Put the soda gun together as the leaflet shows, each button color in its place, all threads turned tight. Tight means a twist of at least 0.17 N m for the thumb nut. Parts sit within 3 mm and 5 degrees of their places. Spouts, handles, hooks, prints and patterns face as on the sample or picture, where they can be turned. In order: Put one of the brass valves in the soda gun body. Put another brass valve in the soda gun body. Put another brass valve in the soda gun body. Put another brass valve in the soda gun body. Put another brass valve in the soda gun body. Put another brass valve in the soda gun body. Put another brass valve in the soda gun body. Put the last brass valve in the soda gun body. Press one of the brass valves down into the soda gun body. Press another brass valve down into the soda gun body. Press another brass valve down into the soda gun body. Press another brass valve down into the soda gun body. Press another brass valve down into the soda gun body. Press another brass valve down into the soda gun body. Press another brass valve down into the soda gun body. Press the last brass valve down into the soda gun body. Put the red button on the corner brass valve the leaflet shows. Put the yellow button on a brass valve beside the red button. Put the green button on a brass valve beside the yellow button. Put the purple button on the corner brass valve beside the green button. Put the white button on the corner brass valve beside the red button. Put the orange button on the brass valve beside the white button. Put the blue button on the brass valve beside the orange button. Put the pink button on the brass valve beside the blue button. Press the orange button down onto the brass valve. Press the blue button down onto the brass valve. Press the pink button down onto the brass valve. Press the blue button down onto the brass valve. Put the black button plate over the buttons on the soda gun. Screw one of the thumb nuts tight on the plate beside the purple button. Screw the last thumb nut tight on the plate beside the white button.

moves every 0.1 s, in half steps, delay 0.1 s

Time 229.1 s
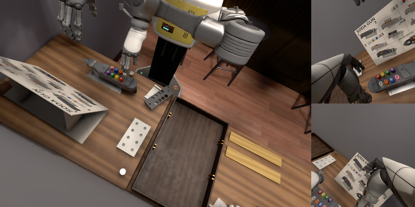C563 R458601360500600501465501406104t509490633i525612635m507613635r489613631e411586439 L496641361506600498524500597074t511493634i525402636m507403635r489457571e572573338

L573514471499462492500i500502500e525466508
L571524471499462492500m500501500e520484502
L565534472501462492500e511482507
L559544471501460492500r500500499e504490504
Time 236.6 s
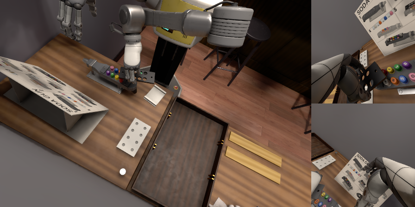C563 R457601360500600500465501406104t509490633i525612635m507613635r489613631e411586439 L495654357523597497512500599055t512487634i525416636m507415635r489453560e559570347

L427502531500536502500t501481498
L427506531500538502500t501481498
L439516526500532502500t501481498
L464528517500520502500t501481498
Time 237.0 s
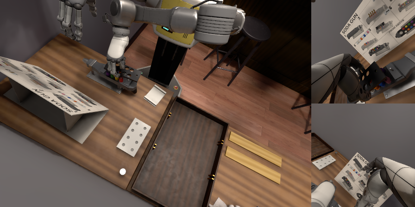C563 R458601360500600501465501406104t509490633i525612635m507613635r489613631e411586439 L481655362522597492536500593055t512487634i525416636m507415635r489453560e552573350

L485530509t501481498
L498516502502502504500t501481498
Lt501481498
Lt500481498
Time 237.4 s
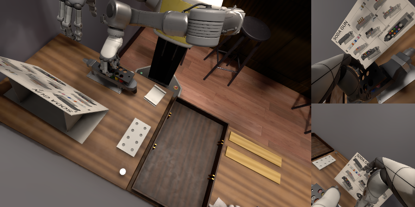C563 R457601360500600501465501406104t509490633i525612635m507613635r489613631e411586439 L475660365521597490544500590055t512487634i525416636m507415635r489453560e549577351

Lt500481498
L502502500500500502500t500481498
L502506496503500506500t500481498
L505510494505500509500t500481498e509508489
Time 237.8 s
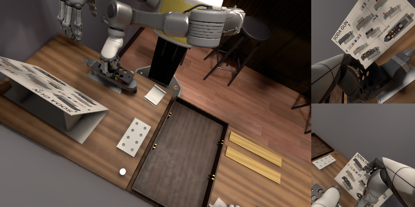C563 R457601360500600500465501406104t509490633i525612635m507613635r489613631e411586439 L475660364519598490544500590055t512487634i525416636m507415635r489453560e550578349

L504512496t500481498
L502512500t500481498
L502512502t500481498m500509498
Lt500481498
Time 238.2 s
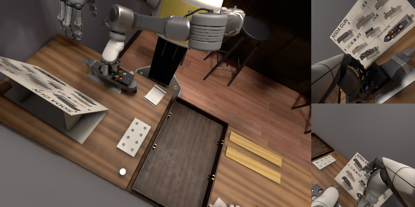C563 R458600360500600500465501406104t509490633i525612635m507613635r489613631e411586439 L475663364516598493544500590055t512488634i525416636m506416635r489453560e550579349

L504502500t500481498
Lt500481498
Lt500481498
Lt500481498
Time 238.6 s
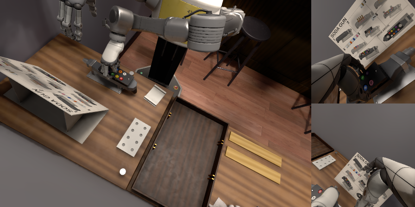C563 R457601360500600500465501406104t509490633i525612635m507613635r489613631e411586439 L475664364516598493544500590055t512487634i525416636m507416635r489453560e550580348

L502502500t500481498
L502508500t500481498
L504510500t500481498
L504510500t500481497
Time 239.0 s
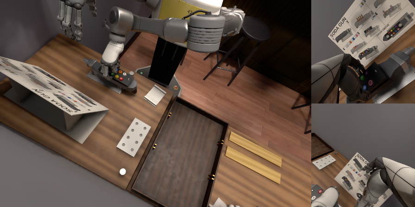C563 R458600360500600500465501406104t509490633i525612635m507613635r489613631e411586439 L475665364516598493544500590055t512488634i525416636m507416635r489453560e550580348

L504510500t500481497
L504508500t500481497
Lt500481498i500509499
Lt500481498
Lt500481498
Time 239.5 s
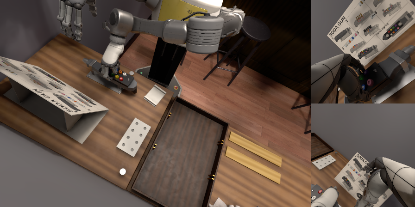C563 R458601360500600500465501406104t509490633i525612635m507613635r489613631e411586439 L475667364516598492544500590055t512488634i526416636m507416635r489453560e550582348

Lt500481498
Lt500481498
Lt500490499i500504499m500504499
L502500500t500501500i500501500m500501500
L502496502i500499500m500499500
L504492502
L504486502t500499500i500498500m500499500
L504476502t500501500m500499500
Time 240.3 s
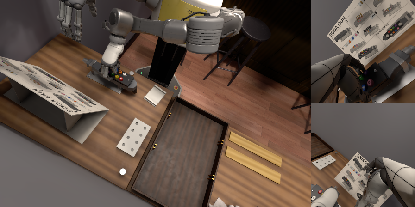C563 R457601360500600501465501406104t509490633i525612635m507613635r489613631e411586439 L475666364516598493544500590059t512490634i526415636m507415635r489453560e550581348

L504470502t499504500i500495500m500494500
L502468500i500493500m500493500r500502505
L502470500t500501500
L502470500t500498500r500501506
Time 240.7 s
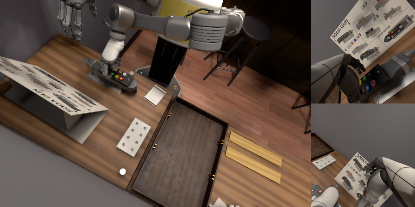C563 R458600360500600500465501406104t509490633i525612635m507613635r489613631e411586439 L475661364516598493544500590067t511493634i526410636m507410635r489454561e551578348

L504476502r500501506
Lr500501505
hold
Lr500501502
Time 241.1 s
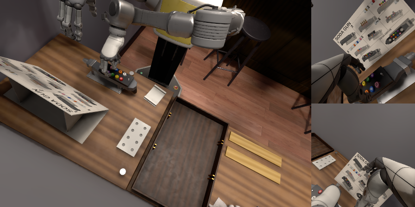C563 R458601360500600500465501406104t509490633i525612635m507613635r489613631e411586439 L475657364516598493544500590068t512491634i526407636m507408635r489456570e552576349

hold
Li499499500m500501500
Lt499504501i497494501m499512497
Lt498511501i494487501m498536478
Lt497516500i493486500m499541458
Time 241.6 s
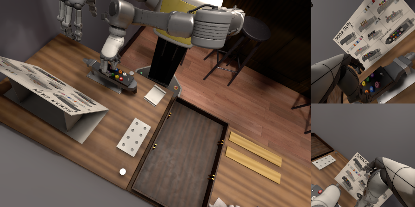C563 R458601360500600500465501406104t509490633i525612635m507613635r489613631e411586439 L475657364516598493544500590068t511494634i524403636m506416633r489457571e552576349

Lt498514498i494488497m501528456
Li496494498
Lm501503490
Lt500501500m501500494
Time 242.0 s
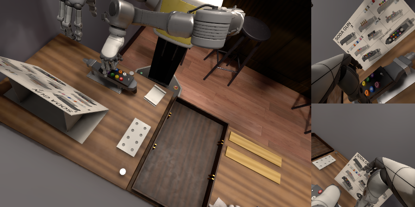C563 R458601360500600500465501406104t509490633i525612635m507613635r489613631e411586439 L475657364516598493544500590072t509510633i517390635m506453585r489457571e552576349

hold
L502488500t501493501i500504501
L504470502500498500500t502490501i500508501
L523460514502492502500t502488500i500510500e514470505
